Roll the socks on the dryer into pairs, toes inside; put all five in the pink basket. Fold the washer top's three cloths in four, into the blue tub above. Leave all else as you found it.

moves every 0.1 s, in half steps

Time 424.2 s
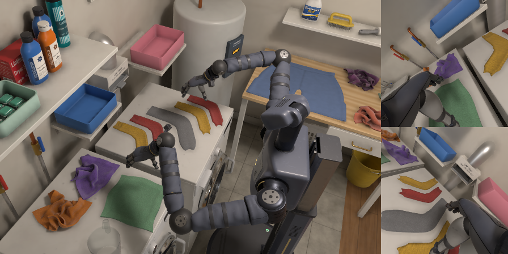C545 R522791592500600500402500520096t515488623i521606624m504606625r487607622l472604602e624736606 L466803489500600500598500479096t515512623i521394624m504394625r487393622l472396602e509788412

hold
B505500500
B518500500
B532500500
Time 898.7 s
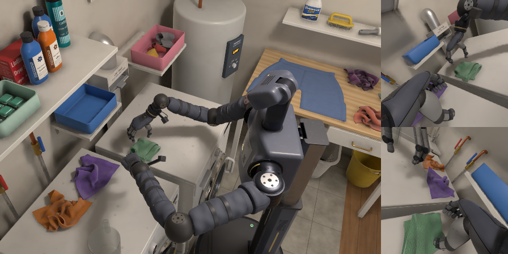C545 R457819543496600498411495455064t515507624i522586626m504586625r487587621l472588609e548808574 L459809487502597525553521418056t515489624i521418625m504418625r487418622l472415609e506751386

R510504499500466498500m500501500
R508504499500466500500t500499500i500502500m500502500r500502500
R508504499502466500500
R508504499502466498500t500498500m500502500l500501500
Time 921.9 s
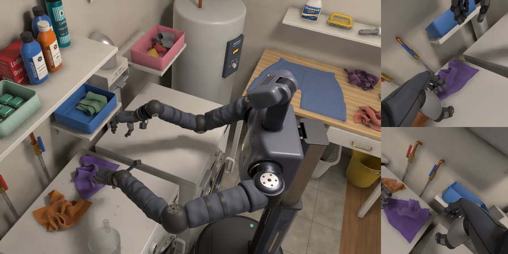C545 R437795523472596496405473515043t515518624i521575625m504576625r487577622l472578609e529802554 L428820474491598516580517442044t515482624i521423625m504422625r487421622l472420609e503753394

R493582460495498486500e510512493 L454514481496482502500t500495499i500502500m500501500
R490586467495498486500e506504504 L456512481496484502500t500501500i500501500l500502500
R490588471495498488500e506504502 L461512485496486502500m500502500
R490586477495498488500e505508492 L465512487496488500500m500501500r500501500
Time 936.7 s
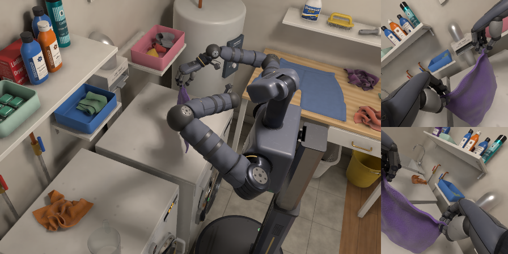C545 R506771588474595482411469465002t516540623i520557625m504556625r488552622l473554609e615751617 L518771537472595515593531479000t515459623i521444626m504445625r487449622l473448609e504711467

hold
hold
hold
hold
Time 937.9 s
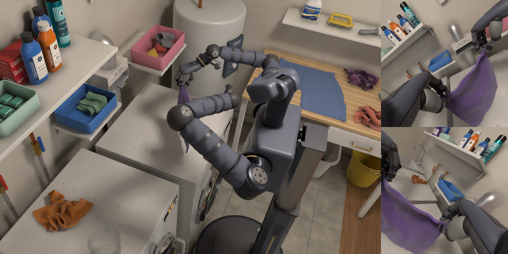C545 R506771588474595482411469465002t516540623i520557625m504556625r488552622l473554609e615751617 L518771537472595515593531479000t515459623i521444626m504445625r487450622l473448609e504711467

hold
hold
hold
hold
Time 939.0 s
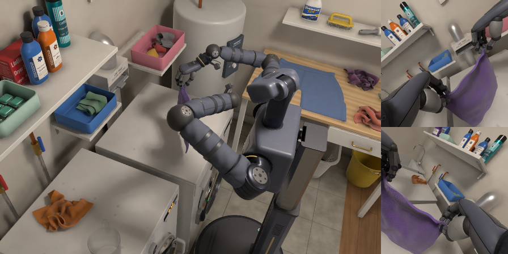C545 R506771588474595482411469465002t516540623i520557625m504556625r488552622l473554609e615751617 L518771537472595515593531479000t515459623i521444626m504445625r487450622l473448609e504711467

R498522498 L496520500
R492540497 L490540499e484538505
R475544492 L476544496e467562494
R459538489 L459538491e458570477
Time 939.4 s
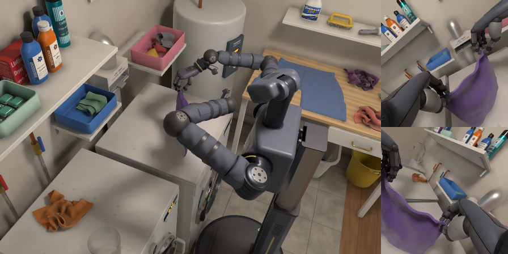C545 R503779587474595482411469465002t516540623i520557625m504556625r488552622l473554609e614754617 L515779537472595515593531479000t515459623i521444626m504445625r487450622l473448609e500718467

R443532486 L443532486e459560463
R437528483 L437530483
R439532484 L437534483
R441542486e441530492 L441542484
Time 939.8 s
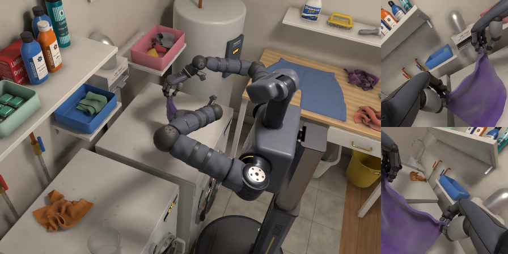C545 R489786583474595482411469465002t516540623i520557625m504556625r488552622l473554609e600763617 L501786533472595515593531479000t515459623i521444626m504445625r487450622l473448609e492728459

R441552486 L441550486
R439558486 L439556486e479542461
R441562484 L441562484
R443562486 L443564484
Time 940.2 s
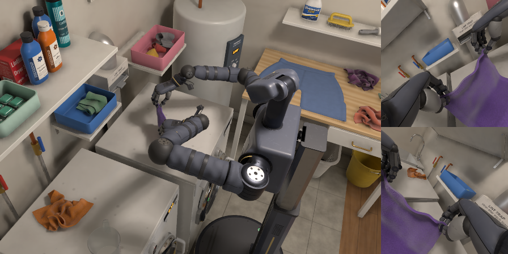C545 R475799580474595482411469465002t516540623i520557625m504556625r488552622l473554609e587771614 L487800530472595515593531479000t515459623i521444626m504445625r487450622l473448609e488736450

R451562488 L451560488
R459556489 L459556491
R473540494 L473542494
R488526497 L488526497e498510494
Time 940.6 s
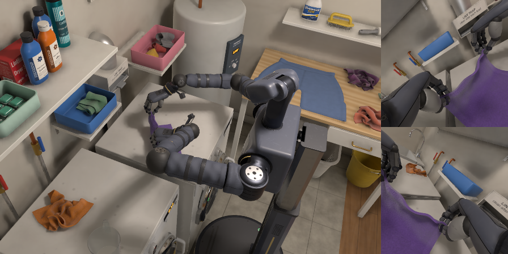C545 R467810578474595482411469465002t516540623i520557625m504556625r488552622l473554609e579777609 L479811528472595515593531479000t515459623i521444626m504445625r487450622l473448609e487744446

R498512498 L496512498
L500500500
hold
hold
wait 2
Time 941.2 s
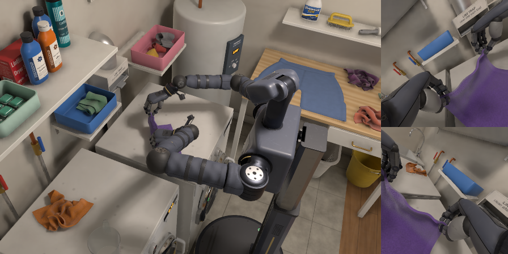C545 R467811578474595482411469465002t516540623i520557625m504556625r488552622l473554609e579778609 L479811528472595515593531479000t515459623i521444626m504445625r487450622l473448609e487744446

R511512507502498498500 L523512508500496498500
R521526514502496496500 L545526517500492496500
R529536518502496496500 L548536519500494496500
R533540516502498496500 L541540515500498494500e510528531
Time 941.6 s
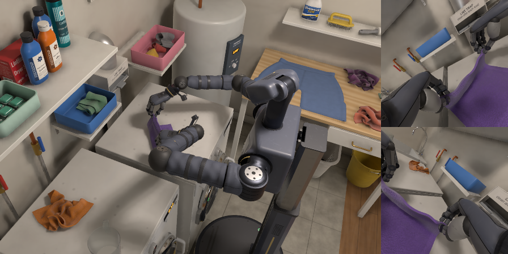C545 R471816581476596483412472463002t517540623i520557625m504556625r488552622l473554609e582779609 L486816531473595514594529483000t515459623i521444626m504445625r487450622l473448609e488749452

R537542509502500496500 L537542509e510524527
R537542507502500496500 L535542507498500496500e512530527
R537542507 L535544509e514532529
R537542511 L537542511
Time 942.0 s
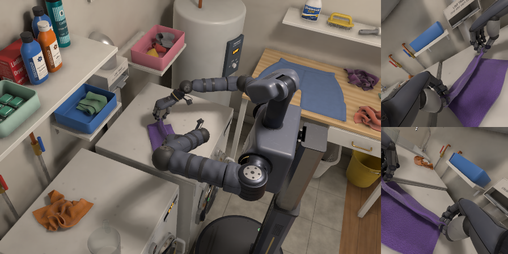C545 R479826583479596484411474463002t517540623i520557625m504556625r488552622l473554609e589780610 L494826533476596513595526483000t515459623i521444626m504445625r487450622l473448609e491756459

R537540511 L537540511e515548519
R535538509 L535538509e517562511
R531536508498500502500 L531536508502500502500e519560509
R527532508 L527532506502500504500e519554507
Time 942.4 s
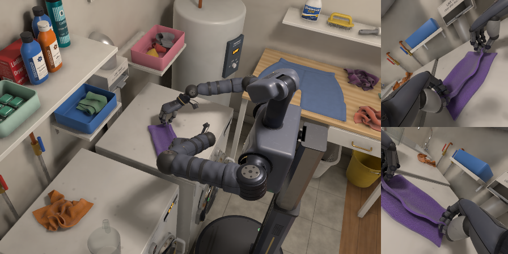C545 R487835585478596483411473463002t517540623i520557625m504556625r488552622l473554609e596781611 L502835535476596513595526483000t515459623i521444626m504445625r487450622l473448609e495767462

R516518505500500502500 L518518503e512534503
L506506502
R500500500
hold
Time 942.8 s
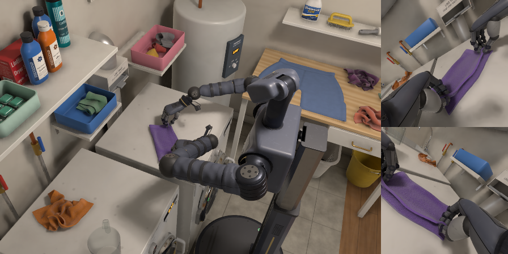C545 R489837586477596483411472463002t517540623i520557625m504556625r488552622l473554609e598781611 L504837536475596514595528483000t515459623i521444626m504445625r487450622l473448609e496772463

hold
L500498500
hold
R504500500502500498500 L502500500500500498500
R506502502502500494500 L506502502500500494500e502514494
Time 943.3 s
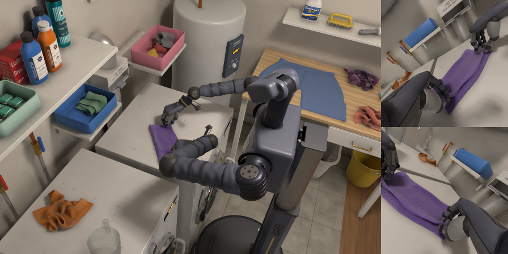C545 R490837586478596484411473463002t517540623i520557625m504556625r488552622l473554609e598781611 L504837536475596514595527483000t515459623i521444626m504445625r487450622l473448609e496772463

R506502502502500494500 L506504502498500494500e501516492
hold
L502500500
hold
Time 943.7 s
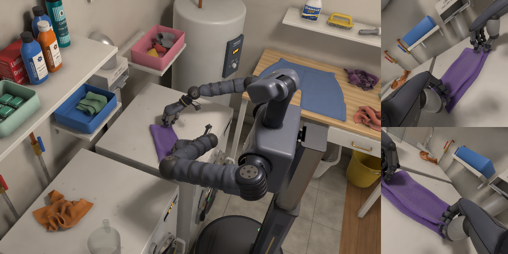C545 R490838586481597484410476463002t517540623i520557625m504556625r488552622l473554609e597780611 L505838536478597513595524483000t515459623i521444626m504445625r487450622l473448609e497774462

hold
hold
R500500500502500498500t499505499 L502500500500500496500t501495498i499505498
R502500500504500494500t499500500i500498499m500501500r500503500l499504500 L504500502499500492500t500499499i499502499m500499500r500497500l499496500e501514490
R508500501503500490500t499491501i501506500m500508500r500511500l498510500 L506500504499500488500t500509501i500493500m500492501r500487500l499491500e503522486
